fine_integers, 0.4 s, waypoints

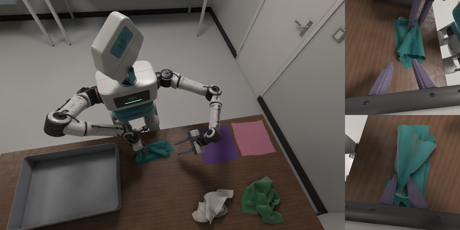R 369 -6 830, 14 28 -95, 99 0 14, 26. L 458 180 899, -21 -59 -78, -97 3 24, 50. Base. Camera 752 -38 1888, -46 23 -86, 35 93 6
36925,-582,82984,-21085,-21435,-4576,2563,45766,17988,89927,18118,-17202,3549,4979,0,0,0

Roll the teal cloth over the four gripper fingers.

36889,-567,82918,-21015,-21515,-4472,4250,45783,17995,89934,18116,-17200,3551,4979,0,-5,2
